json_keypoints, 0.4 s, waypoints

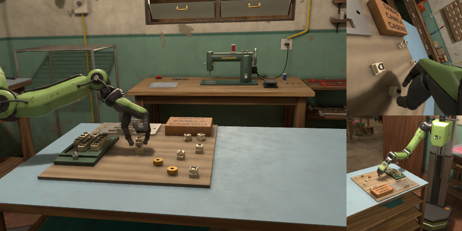R 590 -396 52, -2 -42 -91, 100 -6 1, 14, tips 15 26 124, 15 68 126, 6 43 74, -10 40 66. Base. Camera 481 -1369 407, 22 94 -27, 97 -23 -3
{"arm": {"points": [592.4, -345.5, 160.9, 573.0, -395.4, 52.2, 607.3, -397.3, 52.4], "thumb": [15.1, 26.3, 124.1], "index": [15.0, 68.3, 125.5], "middle": [6.2, 43.0, 73.6], "ring": [-10.1, 40.2, 66.1]}, "base": [0.0, 0.0, 0.000]}

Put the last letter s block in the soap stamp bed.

{"arm": {"points": [599.0, -385.1, 170.4, 576.7, -389.1, 51.3, 605.8, -406.9, 51.3], "thumb": [14.3, 26.5, 124.1], "index": [14.7, 68.2, 125.5], "middle": [6.1, 43.1, 73.7], "ring": [-10.1, 40.2, 66.2]}, "base": [0.2, 0.0, 0.000]}
